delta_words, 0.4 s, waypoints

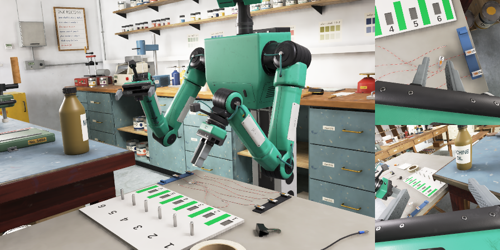R -204 134 1349, -5 17 -98, -100 4 6, 110. L 9 322 1092, -50 84 -19, -29 5 96, 30. Camera 393, -1 19 98, 100 6 0

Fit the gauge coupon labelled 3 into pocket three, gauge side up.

R tipaway 0 L left 20 down 23 away 20 tipaway 5 cw 3 tipright 7
